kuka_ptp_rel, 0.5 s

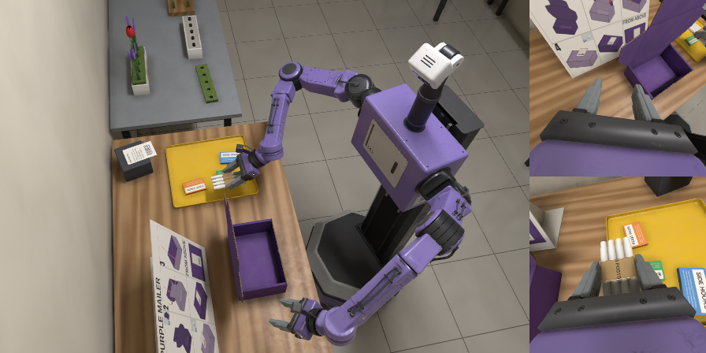R joints 56 61 106 117 -3 81 55, 581 -258 880, 75 -14 -64, -18 -98 0, 60. L joints 135 23 -4 75 60 -61 95, 659 305 1018, 43 -60 -67, -81 -59 0, 54. Torso joints 728. Base. Camera 920 613 2274, -28 -49 -83, -90 43 5

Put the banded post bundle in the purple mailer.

R: PTP_REL {A1 6.64, A2 -19.31, A3 -5.72, A4 -4.56, A5 -9.60, A6 19.98, A7 -1.63}
R: GRIP(49.7)
